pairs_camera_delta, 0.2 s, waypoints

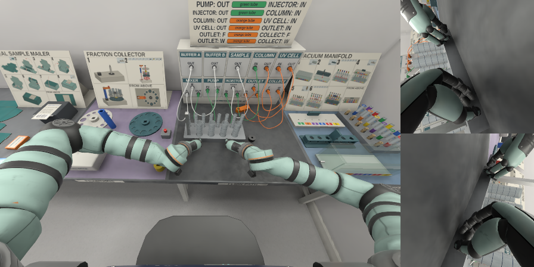R 158 47 629, 29 -12 95, -92 -31 25, 9, tips 12 27 104, 18 52 105, 4 46 103. L -41 44 632, -26 -12 96, -94 27 -22, 11, tips 12 -27 105, 18 -51 105, 4 -49 104. Base. Head 0 46. Camera 1392, 0 -62 -78

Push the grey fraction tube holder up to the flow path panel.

R: position x=-5 y=-14 z=+11 rotation rx=-0.6 ry=-0.6 rz=+0.7 grip=+5 thumb thumb_x=+0 thumb_y=-1 thumb_z=+0 index index_x=+0 index_y=+0 index_z=+0 middle middle_x=-1 middle_y=+10 middle_z=+4 | L: position x=-7 y=-14 z=+11 rotation rx=+0.0 ry=-0.5 rz=+0.2 grip=+2 thumb thumb_x=+0 thumb_y=+1 thumb_z=+0 index index_x=+0 index_y=+0 index_z=+0 middle middle_x=-1 middle_y=-4 middle_z=+2 | base forward=+0 left=-1 turn_left=+0.0
